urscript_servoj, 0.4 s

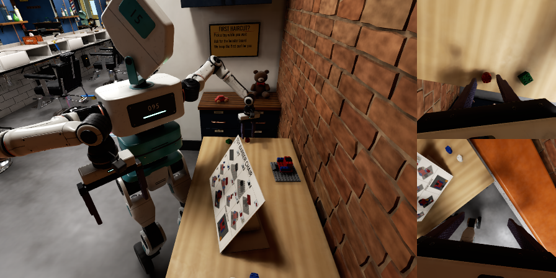R joints 116 55 -99 108 -72 97 -127, 420 -260 318, 0 0 -100, 0 -100 0, 128. L joints 70 124 -114 100 96 -48 -55, 86 636 41, 0 0 -100, -43 -90 0, 58. Torso joints 347. Base. Camera 944 -321 819, -68 50 -53, 62 79 -5
servoj([2.0181, 0.9664, -1.7225, 1.8848, -1.2628, 1.6996, -2.2214]) # right
rq_move(0) # right
servoj([1.2189, 2.1602, -1.9884, 1.7383, 1.6792, -0.8449, -0.9556]) # left
rq_move(140) # left
set_torso([0.347])
set_base([0.000, 0.000, 0.0000])

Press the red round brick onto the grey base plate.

servoj([1.2284, 2.1335, -2.0289, 1.7207, 1.6758, -0.8109, -0.9482]) # left
set_base([0.000, 0.000, -0.0002])
